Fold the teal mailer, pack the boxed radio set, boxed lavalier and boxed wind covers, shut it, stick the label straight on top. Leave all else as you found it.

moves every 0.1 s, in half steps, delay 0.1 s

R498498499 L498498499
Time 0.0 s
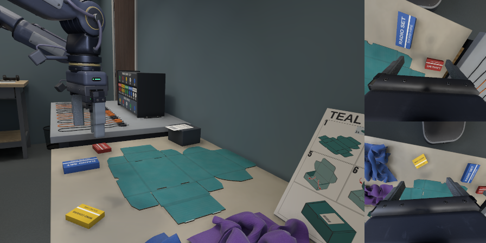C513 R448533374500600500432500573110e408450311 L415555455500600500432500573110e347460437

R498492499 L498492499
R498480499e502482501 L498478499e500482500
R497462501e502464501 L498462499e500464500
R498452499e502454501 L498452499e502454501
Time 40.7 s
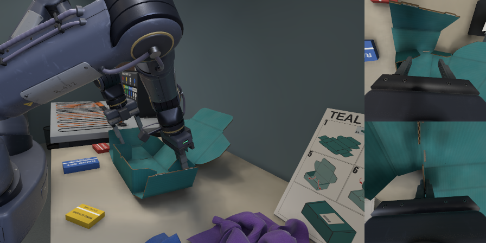C513 R505571411530593523449496586002e485480329 L458561451533593518582463544070e391446456

R483496489524498458500e496494492
R482498491523498455500e515528495 L497504501500500500500
R482498491524498458522e523546496
R488498498517498470500
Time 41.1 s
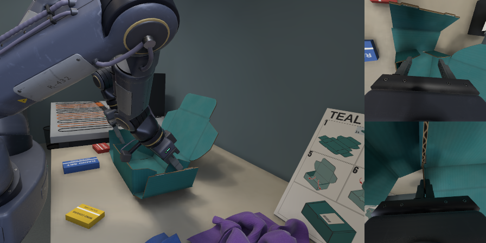C513 R501570409556574537447498585002e484478327 L458561451533593518582463544070e391446456

hold
R499496504
hold
R498498499
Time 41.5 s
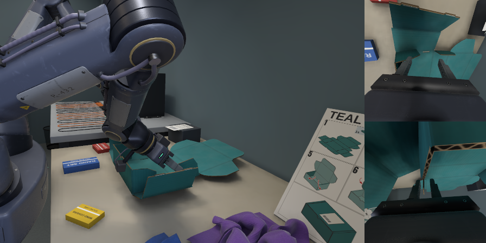C513 R500570409562567541447498585024e486483327 L458561451533593518582463544070e391446456

R498500499499500502500
R504504499489500517500
R509508503479500535500
R512506507473500545500e479460510
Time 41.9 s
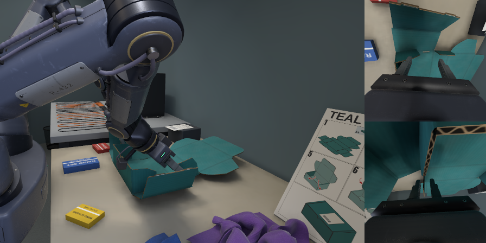C513 R501571409557573537447498585024e486481327 L458561451533593518582463544070e390446456

R510506508471500549500e492486510
R508506507473500550500e508512514
R508504507470500553500e520538520
R506504507469498557500e530560534
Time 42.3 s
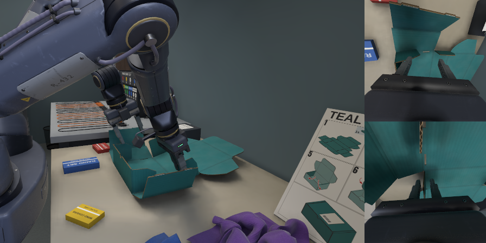C513 R504572410527594521448496586024e484477330 L458561451533593518582463544070e390446456

R504504506468498559500e529572549
R507502505468498559500
R507500505466498558500
R507496505471498551500
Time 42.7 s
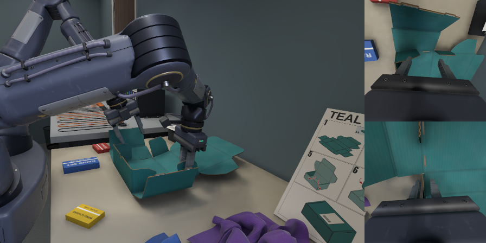C513 R506573412485599498449494586024e489491339 L458561451533593518582463544070e390446456

R503496503479500533500
hold
hold
hold
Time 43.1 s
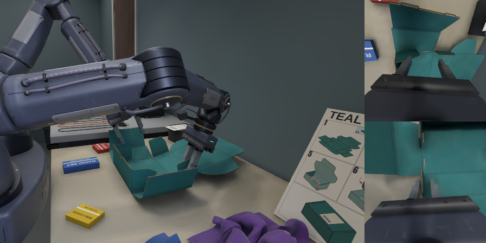C513 R506573412466593487450494586024e490501353 L458561451533593518582463544070e390446456

R501498498
hold
R501498498
R501498498
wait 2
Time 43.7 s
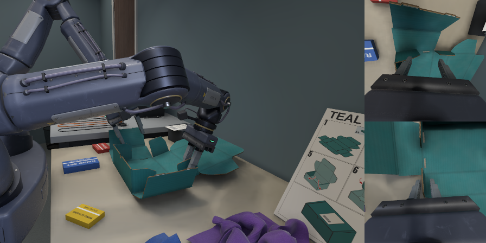C513 R507572412466593487450494586024e490500353 L458561451533593518582463544070e390446456

hold
R498498499500500500476
hold
hold
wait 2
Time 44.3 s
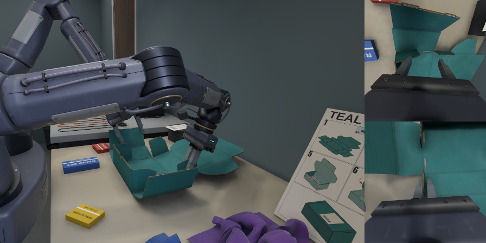C513 R507572412466593487450494587003e490500353 L458561451533593518582463544070e390446456

hold
R496498499505500493500
R491496495515500476500e504466448
R486494491522500463500e500444425
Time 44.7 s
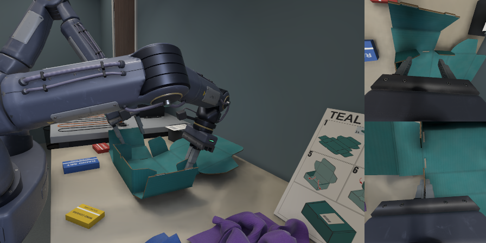C513 R506572412470595489450494587002e490499351 L458561451533593517582463544070e390446456

R483494489524500458500e491436426
R483494489522498457500e485438437
R484496490522498457500
R484498490523498460500
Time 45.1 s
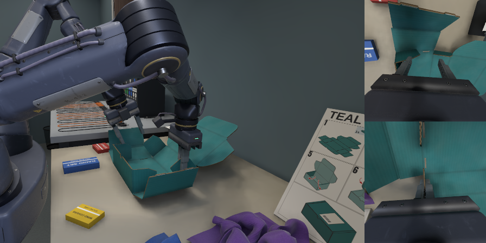C513 R503571410501600506449495586002e488486336 L458561451533593518582463544070e390446456

R483500488524498458500
R483500488522500457500e472450483
R483502488522500457500e476462496
R484504490522498457500e489480502
